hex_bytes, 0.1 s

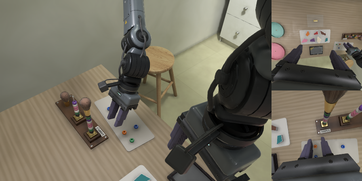R -68 671 522, -33 90 -27, -62 0 78, 30. L 96 384 197, -16 99 5, -44 -12 89, 94. Base. Camera 759, 0 71 70, 100 0 0

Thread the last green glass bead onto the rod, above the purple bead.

7B574E8127EF8097FAAE8800800800800800800000800800800
